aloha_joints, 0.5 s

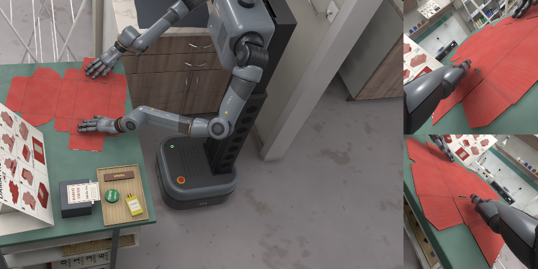R joints 5 41 -39 96 21 -31 20, 539 -202 -20, 13 6 -99, 90 42 14, 27, tips 58 103 74, 33 140 101, 6 153 101, -22 144 97. L joints 18 33 -43 84 24 -32 20, 605 154 -17, 12 -8 -99, -89 42 -14, 27, tips 58 -103 74, 33 -140 100, 6 -153 102, -22 -145 97. Torso joints 800. Base. Camera 783 1263 1580, -31 -52 -79, -95 25 20
[0.310, 0.584, -0.751, 1.459, 0.420, -0.556, 0.347, 0.28, 0.058, -0.103, 0.074, 0.033, -0.140, 0.100, 0.006, -0.153, 0.102, -0.022, -0.145, 0.097, 0.080, 0.719, -0.674, 1.683, 0.360, -0.537, 0.355, 0.28, 0.058, 0.103, 0.074, 0.033, 0.140, 0.101, 0.006, 0.153, 0.101, -0.022, 0.144, 0.097, 0.800, 0.000, 0.000, 0.000]

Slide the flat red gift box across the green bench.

[0.315, 0.570, -0.757, 1.425, 0.421, -0.536, 0.340, 0.29, 0.059, -0.103, 0.074, 0.033, -0.143, 0.096, 0.006, -0.154, 0.100, -0.022, -0.144, 0.097, 0.086, 0.706, -0.680, 1.655, 0.359, -0.523, 0.349, 0.28, 0.058, 0.103, 0.074, 0.033, 0.143, 0.095, 0.006, 0.153, 0.102, -0.022, 0.145, 0.096, 0.800, 0.000, 0.000, 0.000]
